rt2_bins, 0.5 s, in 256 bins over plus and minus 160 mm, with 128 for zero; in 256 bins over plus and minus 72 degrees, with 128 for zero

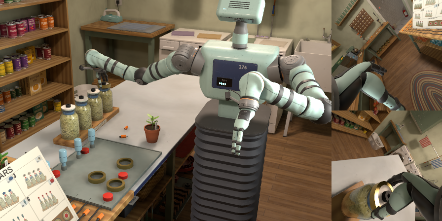R -155 -767 184, -1 16 -99, -98 -17 -2, 67, tips 12 0 105, 18 78 106, 4 79 106. L 554 109 322, 0 0 -100, -100 0 0, 81, tips 13 10 103, 18 -89 104, 3 -90 105. Base. Camera 1678 261 901, -87 -31 -39, -34 94 2

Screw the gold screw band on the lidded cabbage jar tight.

0 127 128 128 128 128 91 86 127 114 128 129 136 127 127 134 128 128 128 128 128 128 128 0 128 128 128 128 128 128 128 128 128 128 128 128
